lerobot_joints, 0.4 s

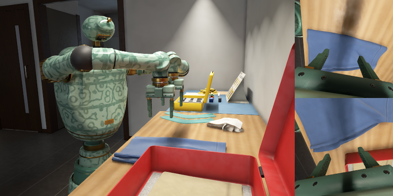R joints 109 11 -100 80 -111 101 -81, 521 -20 203, 0 0 -100, 88 47 0, 77. L joints 91 44 -75 117 132 -125 49, 436 176 207, 0 -1 -100, 92 39 0, 80. Torso joints 291. Base. Camera 1090 -730 432, -66 73 -17, 75 67 -3
{"right_j1.pos": 108.8, "right_j2.pos": 11.2, "right_j3.pos": -99.8, "right_j4.pos": 80.4, "right_j5.pos": -110.8, "right_j6.pos": 101.3, "right_j7.pos": -81.5, "right_grip.pos": 70, "left_j1.pos": 91.0, "left_j2.pos": 44.0, "left_j3.pos": -75.3, "left_j4.pos": 116.8, "left_j5.pos": 132.5, "left_j6.pos": -124.6, "left_j7.pos": 48.7, "left_grip.pos": 73, "t1.pos": 291.3, "forward.pos": 0.0, "left.pos": 0.0, "turn_left.pos": 0.0}

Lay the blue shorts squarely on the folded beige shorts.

{"right_j1.pos": 102.6, "right_j2.pos": 13.4, "right_j3.pos": -102.8, "right_j4.pos": 81.6, "right_j5.pos": -112.9, "right_j6.pos": 93.8, "right_j7.pos": -89.3, "right_grip.pos": 72, "left_j1.pos": 80.0, "left_j2.pos": 44.8, "left_j3.pos": -74.7, "left_j4.pos": 119.5, "left_j5.pos": 118.3, "left_j6.pos": -120.7, "left_j7.pos": 46.3, "left_grip.pos": 69, "t1.pos": 291.0, "forward.pos": 0.1, "left.pos": -0.1, "turn_left.pos": 0.0}
